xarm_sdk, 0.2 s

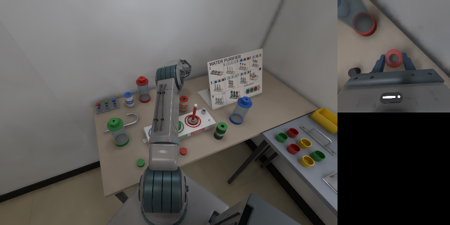R 497 -562 894, 46 18 -87, 34 -94 -1, 48. Base. Head -52 49. Camera -28 87 1610, 40 -52 -76, -79 -61 0
arm.set_servo_cartesian([496.6, -562.1, 893.9, -179.4, -29.8, 19.9])
arm.set_gripper_position(373)
base.move(0.0, 0.0, 0.0)
head.move(-52.1, 49.0)

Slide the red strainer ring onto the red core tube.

arm.set_servo_cartesian([480.4, -554.5, 939.7, -179.6, -29.9, 24.6])
arm.set_gripper_position(358)
head.move(-52.0, 49.0)
